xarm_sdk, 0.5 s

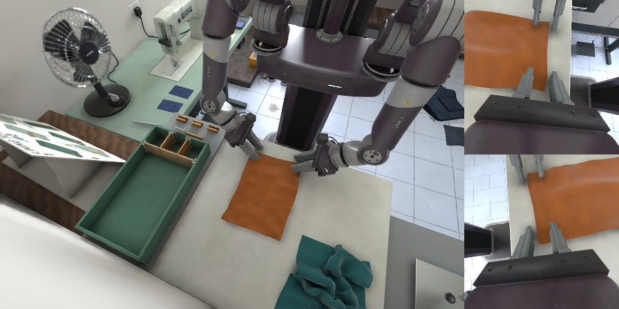R 403 -100 20, 7 67 -74, 100 -1 9, 34. L 398 36 20, 5 -72 -69, -100 2 -9, 34. Base. Camera 814 15 657, -49 -25 -84, -39 92 -4
right.set_servo_cartesian([402.9, -99.6, 19.9, 173.3, -42.2, 94.1])
right.set_gripper_position(305)
left.set_servo_cartesian([397.9, 36.1, 20.1, -172.9, -46.0, -96.1])
left.set_gripper_position(309)
base.move(0.0, 0.0, 0.0)

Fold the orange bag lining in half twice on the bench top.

right.set_servo_cartesian([403.5, -99.5, 17.8, 172.2, -41.3, 95.2])
right.set_gripper_position(237)
left.set_servo_cartesian([398.5, 36.6, 16.7, -172.3, -45.6, -96.6])
left.set_gripper_position(248)
